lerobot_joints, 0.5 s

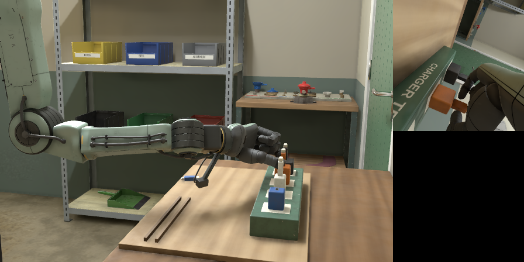R joints -2 0 95 66 -38 -146, 679 140 913, 97 0 -26, 2 100 6, 16, tips 22 31 128, 24 79 130, 8 53 80, -14 50 71. Torso joints 684. Base. Camera 641 -974 1201, -16 97 -20, 99 16 1
{"j1.pos": -2.3, "j2.pos": 0.0, "j3.pos": 95.3, "j4.pos": 66.5, "j5.pos": -38.4, "j6.pos": -146.1, "grip.pos": 14, "thumb_x.pos": 22.4, "thumb_y.pos": 30.9, "thumb_z.pos": 128.2, "index_x.pos": 24.3, "index_y.pos": 79.0, "index_z.pos": 130.4, "middle_x.pos": 8.4, "middle_y.pos": 53.3, "middle_z.pos": 79.6, "ring_x.pos": -13.6, "ring_y.pos": 49.9, "ring_z.pos": 71.0, "t1.pos": 683.6, "forward.pos": 0.0, "left.pos": 0.0, "turn_left.pos": 0.0}

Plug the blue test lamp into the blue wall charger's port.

{"j1.pos": -2.0, "j2.pos": -1.8, "j3.pos": 99.3, "j4.pos": 64.0, "j5.pos": -40.8, "j6.pos": -142.4, "grip.pos": 13, "thumb_x.pos": 22.5, "thumb_y.pos": 31.9, "thumb_z.pos": 129.2, "index_x.pos": 23.7, "index_y.pos": 80.5, "index_z.pos": 130.2, "middle_x.pos": 8.4, "middle_y.pos": 52.7, "middle_z.pos": 88.5, "ring_x.pos": -13.6, "ring_y.pos": 48.8, "ring_z.pos": 78.7, "t1.pos": 683.6, "forward.pos": -0.1, "left.pos": 0.0, "turn_left.pos": 0.0}
